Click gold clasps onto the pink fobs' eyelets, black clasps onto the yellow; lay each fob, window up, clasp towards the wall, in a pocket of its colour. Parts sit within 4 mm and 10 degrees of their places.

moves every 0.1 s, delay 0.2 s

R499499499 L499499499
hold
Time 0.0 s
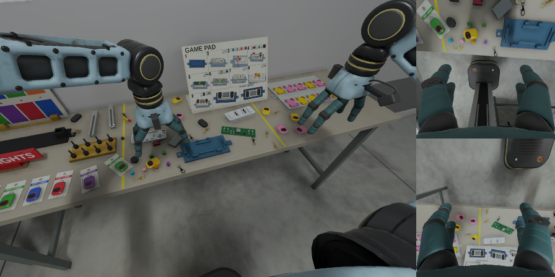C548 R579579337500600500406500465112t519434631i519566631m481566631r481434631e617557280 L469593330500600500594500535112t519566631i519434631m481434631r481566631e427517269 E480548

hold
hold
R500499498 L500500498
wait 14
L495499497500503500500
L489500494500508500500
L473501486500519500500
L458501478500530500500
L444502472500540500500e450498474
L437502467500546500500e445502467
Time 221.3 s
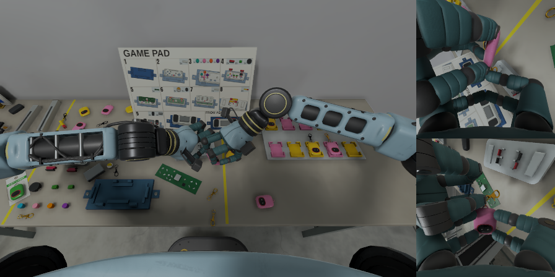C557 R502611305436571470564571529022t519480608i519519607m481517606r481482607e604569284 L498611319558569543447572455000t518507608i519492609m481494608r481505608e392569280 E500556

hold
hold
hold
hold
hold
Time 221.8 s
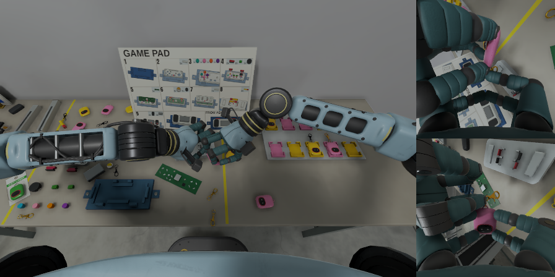C557 R502611305436570470564571529022t518480608i519519607m481517607r481482607e605569284 L498611319558569543447572455000t518507608i519492609m481494608r481505608e392569280 E500556

L503498495
L504498494
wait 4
L503499496
L502499498
L501499500
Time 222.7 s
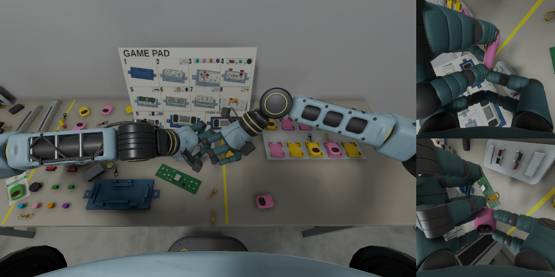C557 R502611305435570471564571530022t519480608i519519607m481517607r481482607e605569284 L499611318558569542447572455000t518507608i519492609m481494608r481505608e392569280 E500556

L500499501
L500499502
Lt500499498i500504497m500503497r500498497
Lt500505500i500497499m500495500r500505500
Lt500509501i500492501m500490501r500510501
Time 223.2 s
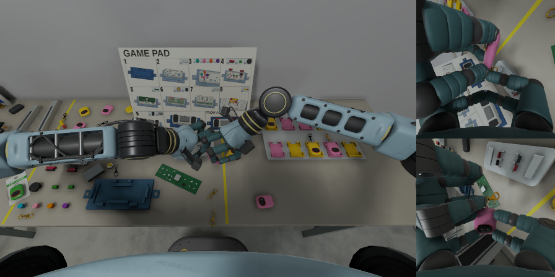C557 R502611306435570471564571529022t519480608i519519607m481517607r481482607e604569284 L498611319559569542447572455000t518507608i519492608m481494608r481505608e392569280 E500556

Lt500510501i500490501m500490501r500510501
Lt500507501i500491501
L500499499t500502500i500493500
hold
Li500497500
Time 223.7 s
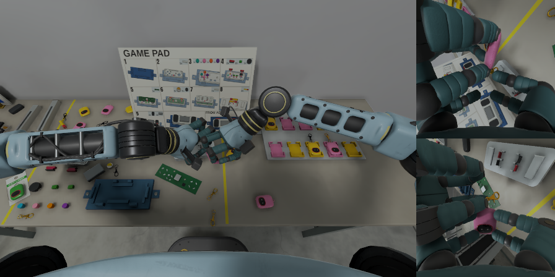C557 R502611306435570470564571529022t519480608i519519607m481517607r481482607e604569284 L499611320559569542447572455018t518517609i519483609m481484609r481516609e392569280 E500556

R500500498 L499499502
R501500497 L497499505i500500501
R502500495 L495499509i500501501
R506500493t500509494i500484486r500513490 L491500512i500503500
R515499493 L483500510500500501500
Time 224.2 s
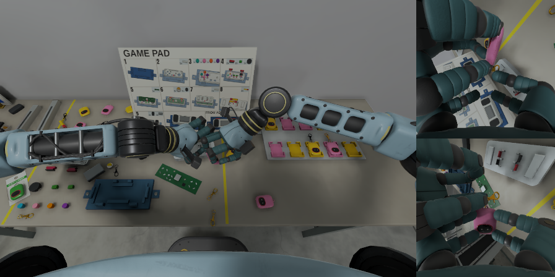C557 R502611305436570470564571529022t519480608i519519607m481517607r481482607e604569284 L498611321559569542447572455020t518516609i519480609m481484609r481517609e392569280 E500556

R526499497500500499500 L473499507501501502500
R539499505500501496500 L459499507503506506500
R548499515501502492500 L448499511506512511500i500501500
R556499527501504487500e515483488 L438499518509520518500
R560499537502506483500e510480494 L431499524511526524500
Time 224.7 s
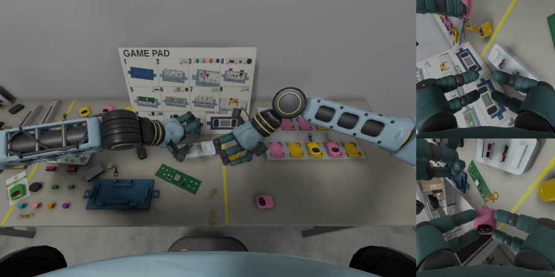C557 R512611305437572471566569529022t519480608i519519607m481517607r481482607e609568279 L487611325557571541442570459018t518516609i519483609m481484609r481517609e386565275 E500556

R563499543502508481500 L428499527511532527500
R565498546503509480500 L426498529511535528500
R566498547503509480500 L425498529510537527500
R566498546504509479500 L425498529508538527500
R565498546504510479500 L424498528507540526500e502492506
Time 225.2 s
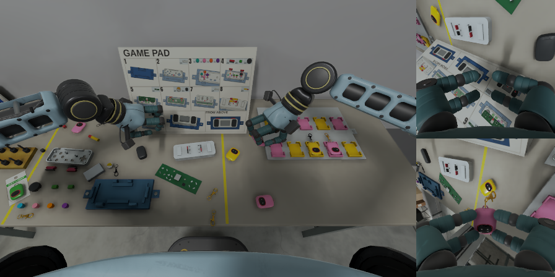C557 R538611322454586479583551523022t519480608i519519607m481517607r481482607e614561276 L457611336545583532412548500017t518516609i519483609m481484609r481517609e379556264 E500556

R565498547505510479500 L425499529505541525500
R565498547506511480500 L425503529504541523500
R565499546507511480500 L426509529502541522500
R564500545507510480500 L430521527501540520500
R561502543507510482500e487493515 L438531523500536518500
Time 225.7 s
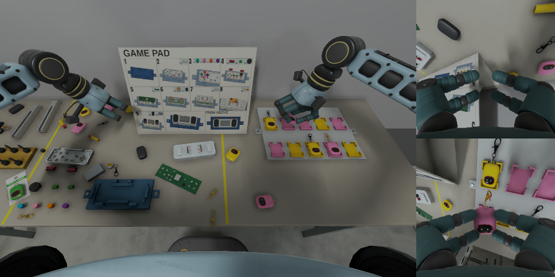C557 R567611342477597489596524512022t519480608i519519607m481517607r481482607e613557278 L425612348529594519418514555017t518516609i519483609m481484609r481517609e380554266 E500556

R550505535506508485500 L454537516500526513500
R536509525505506489500 L471535509500516509500
R521509514504503493500 L486525504500508505500
R510507506 L495514501
R504504502
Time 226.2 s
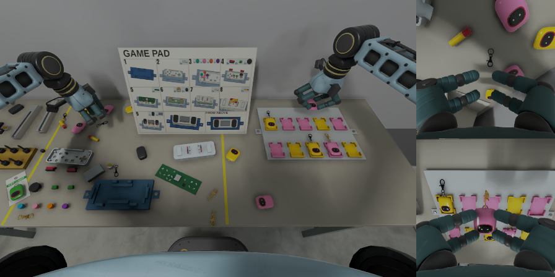C557 R589614358498600498600502501022t519480608i519519607m481517607r481482607e608555283 L403626356516598509447500585017t518516609i519483609m481484609r481517609e386558275 E500556

hold
L500500499
hold
hold
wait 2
R500502499
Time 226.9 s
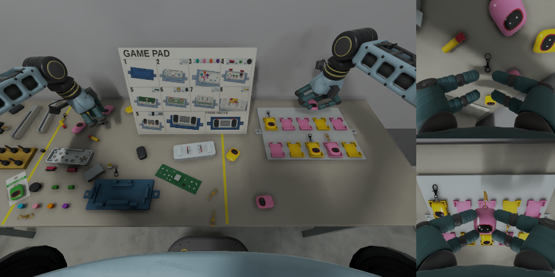C557 R590615359500600500600500500022t519480608i519519607m481517607r481482607e608556284 L402627357515598509448500585017t518516609i519483609m481484609r481517609e387559276 E500556

R501506499
R502515500500499499500
R502523500
R502528500
R502526498501499500500
R501521494
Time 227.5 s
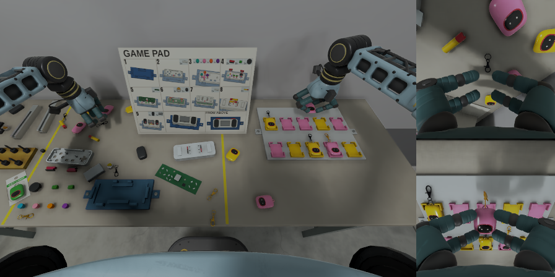C557 R591621359500600499600500501022t519480608i519519607m481517607r481482607e607557284 L402627357515598509448500585017t518516609i519483609m481484609r481517609e387559276 E500556

R501515490
R501512487
R501510486
R501511488
R500513492
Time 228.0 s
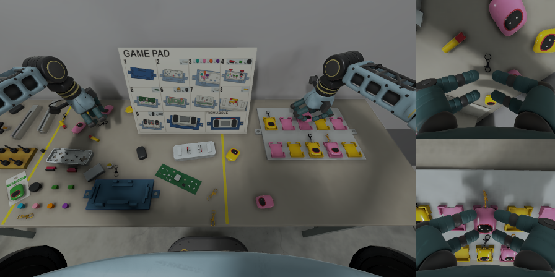C557 R591629356501600501600499502022t518480607i519519606m481517607r481482607e608561283 L402627357515598509448500585017t518516609i519483609m481484609r481517609e387559276 E500556

R500511496
R500507497
R500504498
hold
R500501499
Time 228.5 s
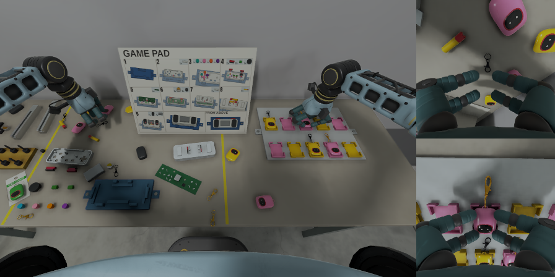C557 R591633354500600500600500502022t518480607i519519606m481517607r481482607e610562280 L402627357515598509448500585017t518516609i519483609m481484609r481517609e387559276 E500556

hold
hold
hold
R500498499t500507496i500488490m500490494r500510493 L499501499500499500500
Rt500502499i500496497m500497498r500504498 L498505500500498500500
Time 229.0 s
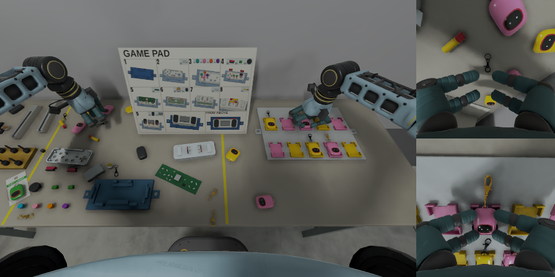C557 R591634354500600500600500502022t518480607i519519606m481517607r481482607e610562281 L402627357515598509448500585017t518516609i519483609m481484609r481517609e387559276 E500556

R500498499t500499500i500501500m500501500r500499500 L497512501500497500500
R500498499t500497500i500503500m500503500r500497500 L496518501500496500500
R500497499t500496501i500504501m500505500r500496500 L497522500
R500494499t500494503i500506504m500508504r500493503 L498521499500498500500
R500484499t500496503i500505504r500494504e501491501 L500515499
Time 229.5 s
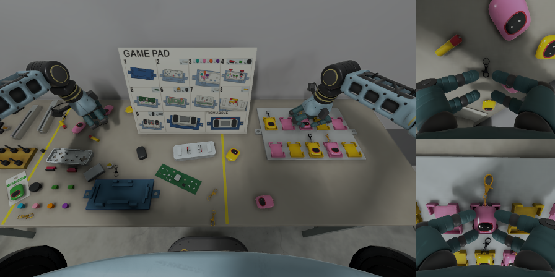C557 R591634354500600500600500502026t518478608i519520606m481519607r481480607e610562281 L401632357514598509444500583017t518516609i519483609m481484609r481517609e387560277 E500556

R498472498500499500500t500497503i500504504m500505504r500495504 L500509499t500495500i500505500m500505500r500495500e503501503
R489459494499495499500i500503502
R476452489498490497500 Lm500505500
R458455481496482494500 Lt500496501i500504501m500505500r500495500
R442464474494475493500 Lt500496501i500504501m500505500r500495500
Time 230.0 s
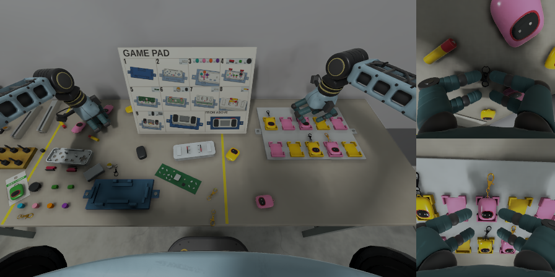C557 R588621352502600500600498507037t518473611i519526611m481526611r481474611e611557280 L401636358514599510443500582008t518512608i519488608m481488609r481512609e388561278 E500556

R431477468492471492500 Lt500496501i500504501m500505500r500495500
R426488466491469492500e475493525 Lt500496501i500504501m500505500r500495500
R425495465490468492500 Lt500496501i500504501m500504500r500496500
R424499465489467492500 Lt501500500i500501500m500501499r500499499
R424501465488468493500 Lt500499498i500502498m500502497r500498497
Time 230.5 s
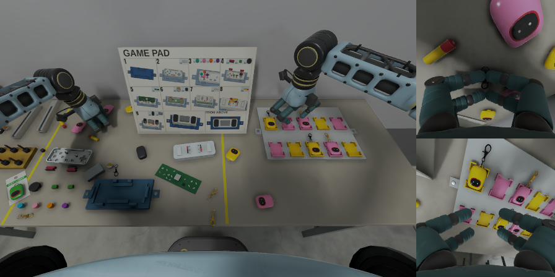C556 R564611342513599494590491542037t518473612i519527611m481527611r481473612e607554285 L401636358514599510443500582000t518507609i519492608m481493609r481507609e388561278 E500556

R424503465487468494500
R427509466486470494500e441499529 Lt500498499i500504498m500504497r500496498
R432517468487472495500e437498525
R447524475489478496500
R464529482492485498500
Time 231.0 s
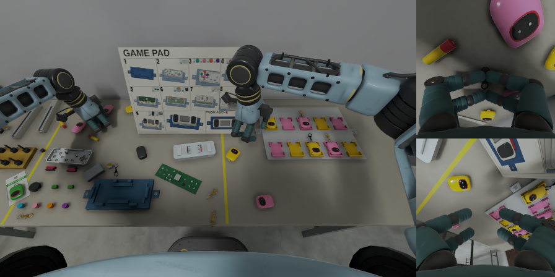C557 R530614326530594486557495582037t518473612i519527611m481527611r481473612e582553300 L401636358514599510443500582000t518506608i519492608m481494608r481506608e389561278 E500556

R481525490
R492517496
R498508498500499501500
hold
hold
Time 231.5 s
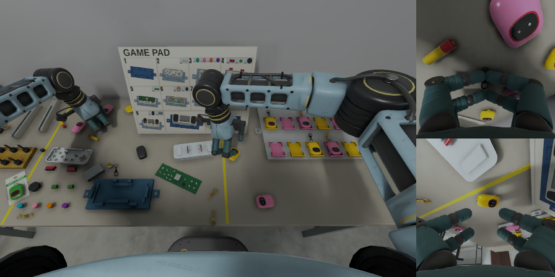C557 R520623321534593483545500589037t518473612i519527611m481527611r481473612e571557303 L401636358514599510443500582000t519506608i519492608m481494609r481506609e389561278 E500556

R501500500
hold
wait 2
R500497499 L501497499
R500495499500499500500 L501492499
R501491499500494500500 L501478498500499500500
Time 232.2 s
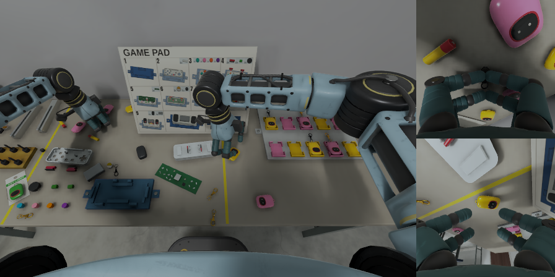C557 R520623321534593483545500589037t518473612i519527611m481527611r481473612e571557303 L401636358514599510443500582000t519506608i519492608m481494609r481506609e389561278 E500556

R502488498500487501500 L503464497499496499500
R502489497500476501500 L510452491497487497500
R502494497500467501500 L519448486493476494500
R502501498500466500500 L527454479489463491500e492485491
R502508498500470499500 L534464474485454489500e492487489
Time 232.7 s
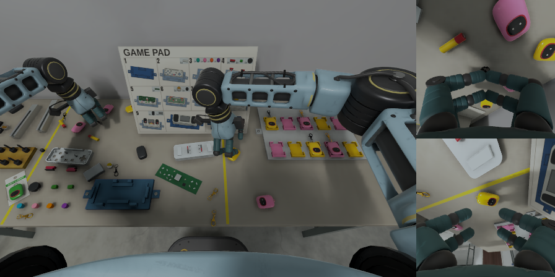C557 R520619321535593490528500596037t518473612i519527611m481527611r481473612e573554303 L403624356515598509436503577000t519506609i519493608m481494609r481506609e386556275 E500556

R502510498500480499500 L539478471481448488500e494492491
R501510498 L541489469479446488500e495496493
R501506499 L541496469477445489500
L541498469476445490500
L541499469474445491500
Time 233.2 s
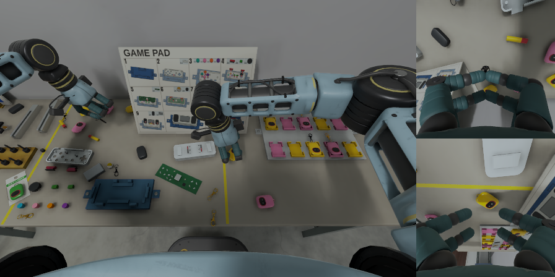C557 R521623321538593502494500600037t518473612i519527611m481527611r481473612e573555303 L418613345527596501405526515000t519506609i519493608m481494609r481506609e382553270 E500556

L541500469472446492500
L541500469470447493500
L541500469469448494500
L542500469468449495500e499501498
L542500469466450496500e499498499
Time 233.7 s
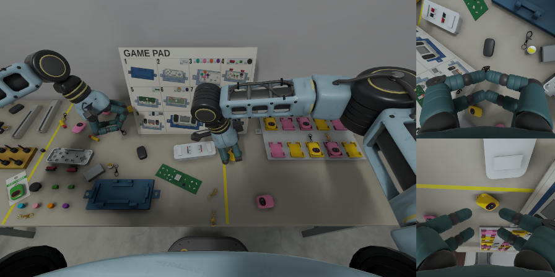C557 R521623321538593502494500600037t518473612i519527611m481527611r481473612e573555303 L433613333539592493425528440000t519506609i519493608m481494609r481506609e381554267 E500556

R501500499 L541500469465450498500
L541500469463451499500
L541500469462452500500
L541500469461454500500
L541500469460455501500
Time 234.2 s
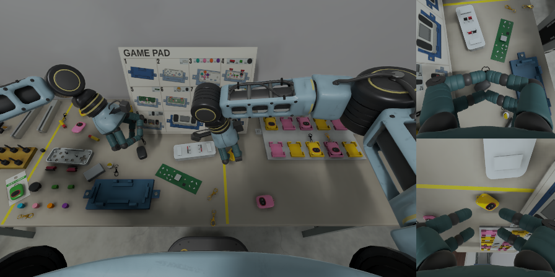C557 R521623321538593502494500600037t518473612i519527611m481527611r481473612e573555303 L451613321552584484488488401000t519506609i519493608m481494609r481506609e380554266 E500556

L540500469460457502500
L535500473463463502500
L529500478469471502500
L519500485480481502500
L511500491489490501500
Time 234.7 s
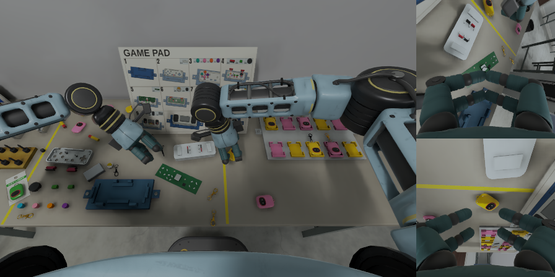C557 R521623321538593502494500600037t518473612i519527611m481527611r481473612e573555303 L468612308563574476546440435000t519506609i519493608m481494609r481506609e381555267 E500556

hold
hold
hold
hold
R501501499t500509498i500490498m500491498r500509498
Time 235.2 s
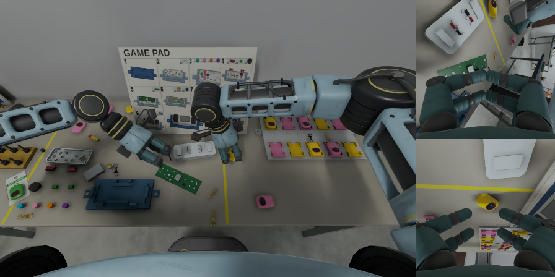C557 R521623321538593502494500600037t518473612i519527611m481527611r481473612e573555303 L472613304567570474556430456000t519506609i519493608m481494609r481506609e381556268 E500556

R501503499
R501507499t500508498m500491498
R501511499500499500500t500502498i500498498m500497498r500503498
R501514499t500503498i500496498m500496497r500505497
R501516498t500501499i500498499m500498499r500502499
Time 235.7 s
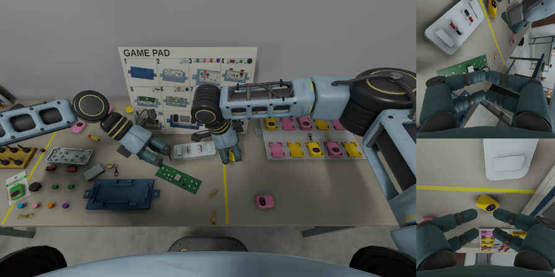C557 R521625321538593502494500600020t518482610i519518609m481518610r481481610e573555303 L472613304567570474556430456000t519506609i519493608m481494609r481506609e381556268 E500556

R501518498t500503499i500496498m500497498r500504498e496507500
R501517499i500498499m500498499e497504500
R501515499t500500501i500501501m500501501r500499501e497504500
R501511499e498504500
R502507499e502504499
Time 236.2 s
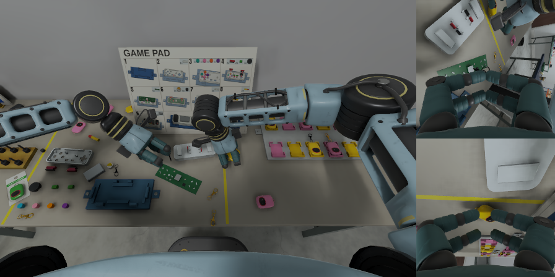C557 R521632321538593502493500600014t518485608i519515607m481515607r481485607e571558303 L472613304567570474556430456000t519506609i519493608m481494609r481506609e381556268 E500556

R505503499r500499501
R510501498
R515500498
R518500497
R520500497
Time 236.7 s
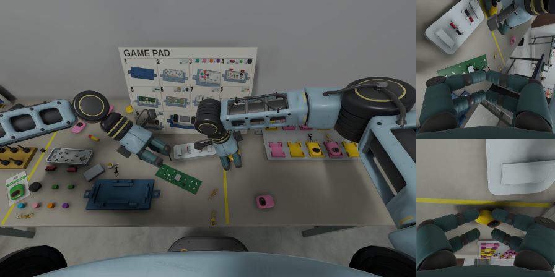C557 R523634321538593502493500600017t518483609i519516609m481517609r481483609e572560302 L472613304567570474556430456000t519506609i519493608m481494609r481506609e381556268 E500556

R516500497
R512499498
R506497499
R503494499
R501484499
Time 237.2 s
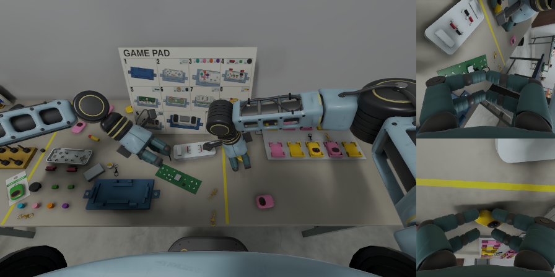C557 R529634320537593502493500600017t518483609i519516609m481517609r481483609e579559301 L472613304567570474556430456000t519506609i519493608m481494609r481506609e381556268 E500556

R501473499500498501500t500494500i500506500m500506500r500494500
R501465499497492504500t500489503i500511503m500511503r500489503
R501463500494484507500e517480495 Le501500502
R502471501491473512500t500494502r500494502e525484491
R501481502489464516500e529490488
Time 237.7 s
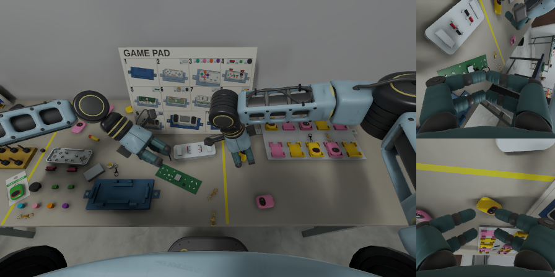C557 R529625320535594503488502599030t518476611i519523610m481523610r481477611e581555300 L472613304567570474556430456000t519506609i519493608m481494609r481506609e381556268 E500556

R502492502490458518500m500501500r500499500
R502500502491456519500
R502510502494460517500
R501518501497467514500
R501520501499479509500
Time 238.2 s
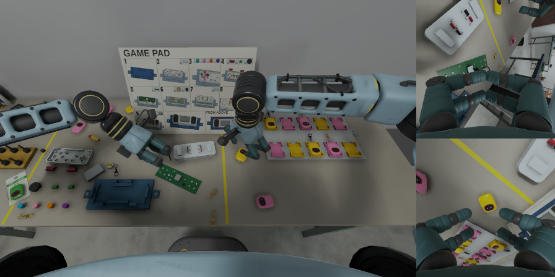C557 R529620321510599501437506577038t518473612i519527612m481527611r481473612e593552295 L472613304567570474556430456000t519506609i519493608m481494609r481506609e381555268 E500556

R501518500500489505500
R500511499
R500506499
hold
hold
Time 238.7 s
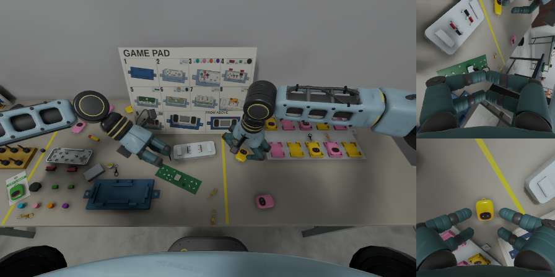C557 R529627321499600501419499559038t518473612i519527612m481527611r481473612e598556292 L472613304567570474556430456000t519506609i519493608m481494609r481506609e381555268 E500556

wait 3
R501501499500498500500
R501504499500495500500
R502512500500493500500
R502519500500492500500
R502522500500494500500
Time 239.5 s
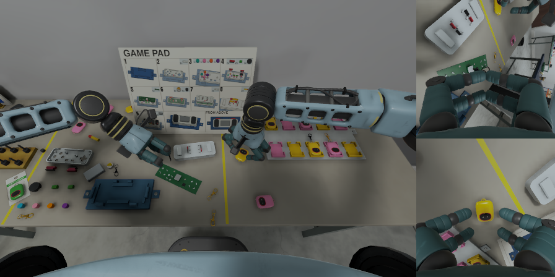C557 R529628322499600501418499558038t518473612i519527612m481527611r481473612e598557292 L472613304567570474556430456000t519506609i519493608m481494609r481506609e381555268 E500556

R501521499500496500500
R501516498e498503501
R500509499
hold
hold
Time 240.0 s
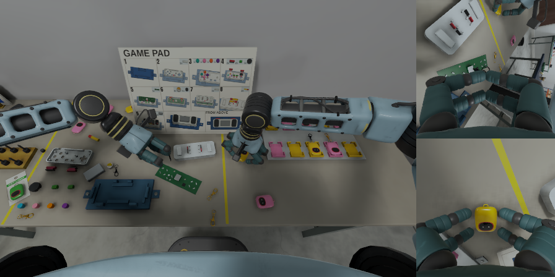C557 R529636322499600500414499551038t518473612i519527612m481527611r481473612e597560292 L472613304567570474556430456000t519506609i519493608m481494609r481506609e381555268 E500556

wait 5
R500501500
Rt500503498i500497498m500497498r500503498
R500503501
R500504500t500503498r500503498
R500504500t500503499i500497499m500497499r500504499
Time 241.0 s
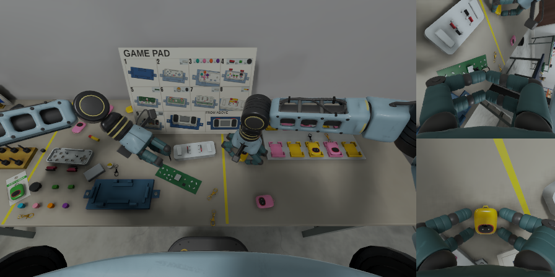C556 R529637322500600500414500551036t518474611i519526611m481526611r481474611e597560292 L472613304567570474556430456000t519506609i519493608m481494609r481506609e381555268 E500556

Rt500505500i500496500m500496500r500505500
Rt500505500i500495500m500495500r500505500
Rt500502499i500497498m500496498r500503498
R501503499t500506495i500489493m500489493r500510493
Rt500511492i500482487m500482487r500517488
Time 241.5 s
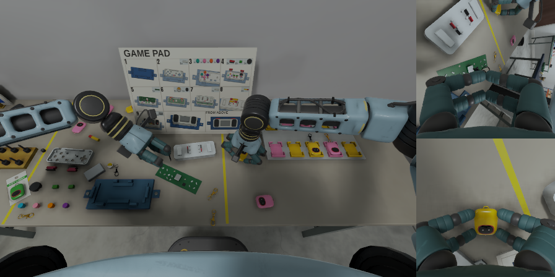C556 R529637322499600500414499551029t518478609i519523610m481523610r481478609e597560293 L472613305567570474556430456000t519506609i519493608m481494609r481506609e381556269 E500556

Rt500511492i500482487m500482487r500518488
Rt500509495i500485491m500486491r500514492
Rt500508496i500489495m500490495r500511495
Rm500489494
Ri500488494r500512493
